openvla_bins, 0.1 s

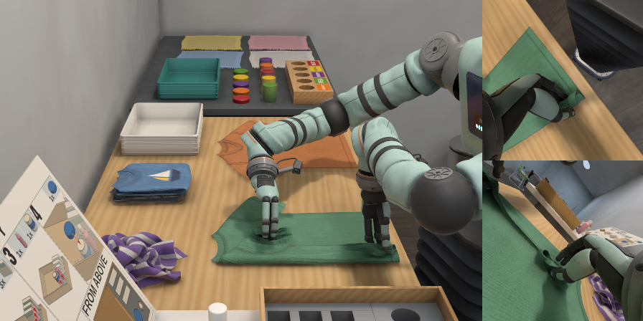R 56 140 1271, 0 100 3, 0 3 -100, 17, tips 13 24 105, 18 53 105, 3 54 105. L 266 161 1220, 12 94 -31, 13 -32 -94, 18, tips 13 -24 105, 17 -55 105, 3 -55 105. Base. Camera 662, 0 -92 -40

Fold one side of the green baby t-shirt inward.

128 125 129 128 128 128 95 128 127 128 128 129 128 128 129 128 128 125 128 128 128 128 94 128 128 128 128 128 128 128 128 128 128 128 128
